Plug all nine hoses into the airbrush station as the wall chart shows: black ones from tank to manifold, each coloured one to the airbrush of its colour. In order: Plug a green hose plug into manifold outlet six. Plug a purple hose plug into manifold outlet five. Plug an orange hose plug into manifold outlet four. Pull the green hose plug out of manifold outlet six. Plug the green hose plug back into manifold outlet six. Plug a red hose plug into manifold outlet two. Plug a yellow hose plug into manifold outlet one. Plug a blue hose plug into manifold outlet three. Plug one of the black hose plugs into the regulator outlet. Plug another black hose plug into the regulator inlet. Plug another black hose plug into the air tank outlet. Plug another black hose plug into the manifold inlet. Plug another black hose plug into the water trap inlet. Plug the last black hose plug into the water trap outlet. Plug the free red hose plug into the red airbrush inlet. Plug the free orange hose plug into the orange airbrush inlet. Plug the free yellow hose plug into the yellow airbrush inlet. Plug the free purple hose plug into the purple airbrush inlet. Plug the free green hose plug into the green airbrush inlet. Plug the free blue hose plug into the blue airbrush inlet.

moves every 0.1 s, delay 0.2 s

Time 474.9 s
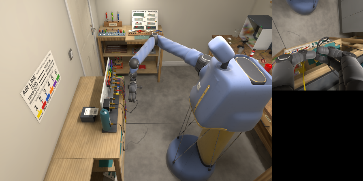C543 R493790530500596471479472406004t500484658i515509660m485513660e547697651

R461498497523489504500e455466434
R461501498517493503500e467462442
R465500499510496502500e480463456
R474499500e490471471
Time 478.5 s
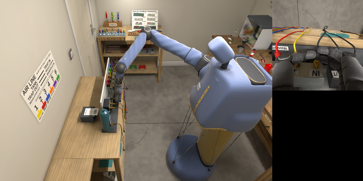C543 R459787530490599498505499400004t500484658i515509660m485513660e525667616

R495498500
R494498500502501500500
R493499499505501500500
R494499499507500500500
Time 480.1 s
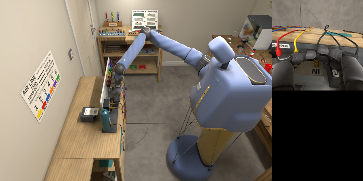C543 R457787530490599503505503400004t500484658i515509660m485513660e523666612

hold
hold
hold
hold
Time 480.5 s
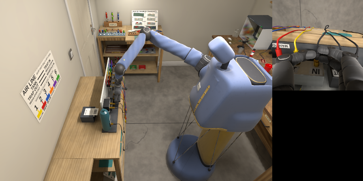C543 R457787530490599503505503400004t500484658i515509660m485513660e523666612

hold
hold
hold
hold
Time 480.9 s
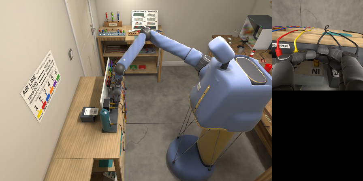C543 R457787530490599503505503400004t500484658i515509660m485513660e523666612

hold
hold
hold
hold
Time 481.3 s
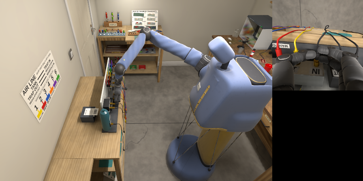C543 R457787530490599503505503400004t500484658i515509660m485513660e523666612

hold
hold
hold
hold
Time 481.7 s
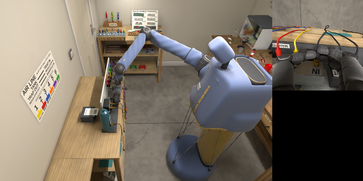C543 R457787530490599503505503400004t500484658i515509660m485513660e523666612

hold
hold
hold
hold
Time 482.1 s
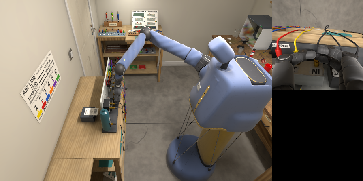C543 R457787530490599503505503400004t500484658i515509660m485513660e523666612

hold
hold
hold
hold
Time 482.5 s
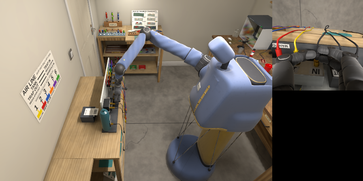C543 R457787530490599503505503400004t500484658i515509660m485513660e523666612

hold
hold
hold
hold
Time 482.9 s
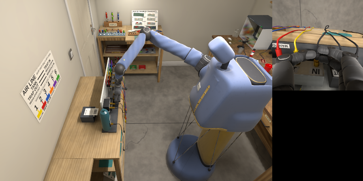C543 R457787530490599503505503400004t500484658i515509660m485513660e523666612

hold
hold
hold
hold
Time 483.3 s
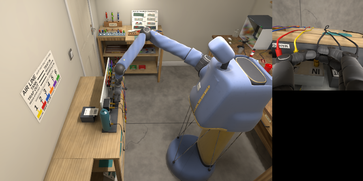C543 R457787530490599503505503400004t500484658i515509660m485513660e523666612

hold
hold
hold
hold
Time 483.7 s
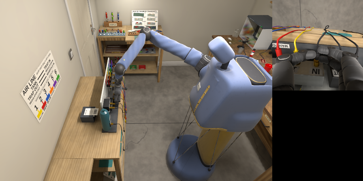C543 R457787530490599503505503400004t500484658i515509660m485513660e523666612

hold
hold
hold
hold
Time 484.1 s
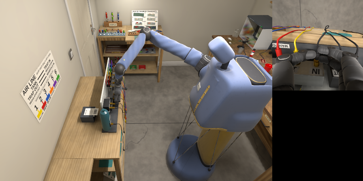C543 R457787530490599503505503400004t500484658i515509660m485513660e523666612

hold
hold
hold
hold
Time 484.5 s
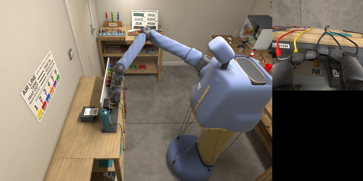C543 R457787530490599503505503400004t500484658i515509660m485513660e523666612

hold
hold
hold
hold
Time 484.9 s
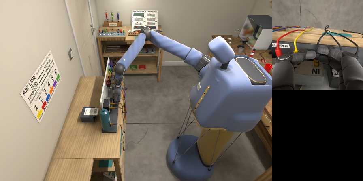C543 R457787530490599503505503400004t500484658i515509660m485513660e523666612

hold
hold
hold
hold
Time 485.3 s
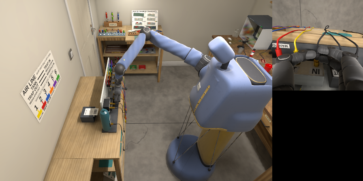C543 R457787530490599503505503400004t500484658i515509660m485513660e523666612

hold
hold
hold
hold
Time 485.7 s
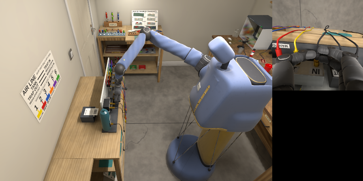C543 R457787530490599503505503400004t500484658i515509660m485513660e523666612

hold
hold
hold
hold
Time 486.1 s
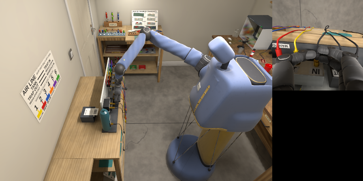C543 R457787530490599503505503400004t500484658i515509660m485513660e523666612

hold
hold
hold
hold
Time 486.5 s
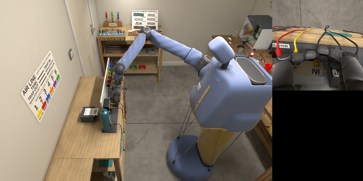C543 R457787530490599503505503400004t500484658i515509660m485513660e523666612

hold
hold
hold
R499498499t500516490i500487492m500487492
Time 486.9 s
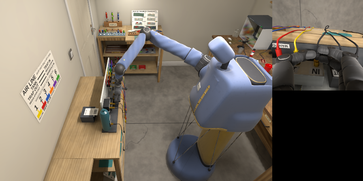C543 R457787530490599503505503400004t500484658i515509660m485513660e523666612

R501498499t500507495i500496496m500495496
Rt500497500i500507499m500504499
R501498499t500494501i500511500m500507500
Rt500493501i500511500m500507500
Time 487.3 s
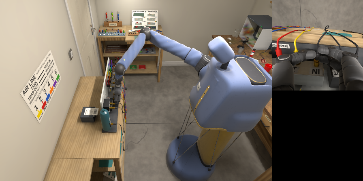C543 R458787530490599502504503400006t500484658i515510660m485514660e523666612

Rt500494501m500506501
Rt500498500i500503500m500502500
R502497499
R508490499t500501500i500499500e503494502
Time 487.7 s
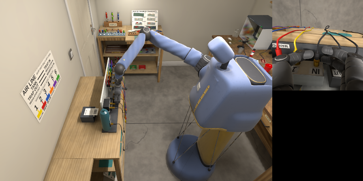C543 R457787530490599502504503400021t500477659i515521660m485520660e523666612

R517483499t500501500
R533481499
R547485499
R556493499495502498500e521502533
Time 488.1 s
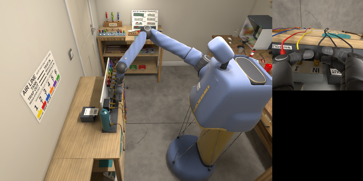C543 R462783530490599502504503400021t500478658i515521660m485521660e525663613

R559503497488505496500e527515545
R555516491481508493500e530534553
R547527483476510491500e531550555
R535535475473512490500e529561550
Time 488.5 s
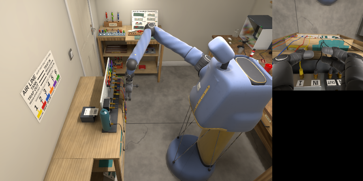C543 R485782530492599492499492400020t500478658i515521660m485521660e534663627

R526538471471514490500e530564544
R517538470472515491500e527557534
R512537471474515491500e524554528
R508534472475515491500e522554522
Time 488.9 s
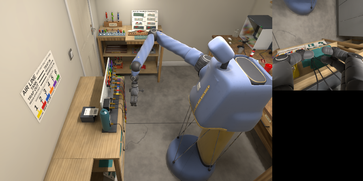C543 R499796519502591458479459411020t500478658i515520660m485521660e544684646

R506535475476515491500
R504535478478514491500
R503536480479514491500
R501536480479515492500e517554506
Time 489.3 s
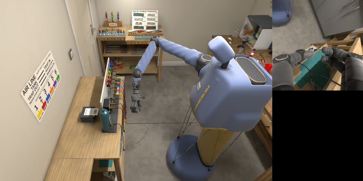C543 R502811507502572431455439435020t500478658i515520660m485521660e551705654

R501537481480515492500e516553503
R500537483482515493500e516554500
R500536485482515493500e516553497
R499537486482516494500e516555494
